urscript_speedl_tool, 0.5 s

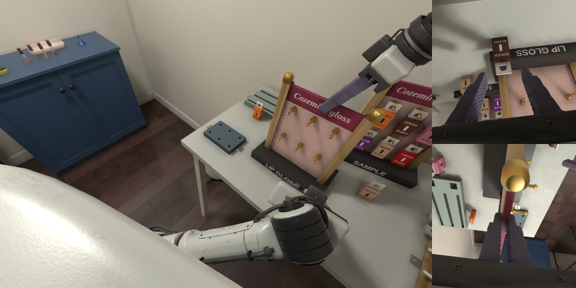R 268 286 371, -29 91 30, -71 0 -70, 9. L 233 451 217, 46 71 53, -75 -1 66, 58. Base. Head 28 49. Camera 557, 0 75 66, 100 0 0

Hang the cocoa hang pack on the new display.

speedl(in_tool([0.000, 0.000, 0.000, 0.00, 0.00, 0.00]), a=5) # right
rq_move(254) # right
speedl(in_tool([0.020, -0.004, 0.045, -0.04, 0.01, -0.04]), a=5) # left
rq_move(140) # left
set_base([0.000, 0.000, 0.000])
set_head([0.00, 0.00])
